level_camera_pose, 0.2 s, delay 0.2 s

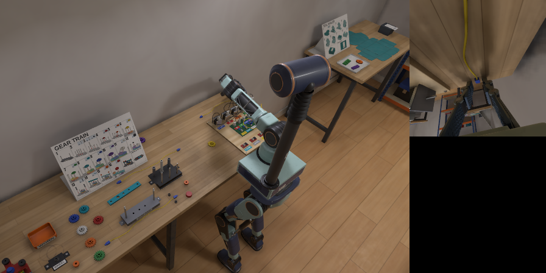R 378 1360 1819, 48 72 51, -72 0 69, 27. Base. Camera 1384, 7 71 70, 100 -9 0
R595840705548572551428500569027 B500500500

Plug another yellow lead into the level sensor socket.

R595841705548572551428499569001
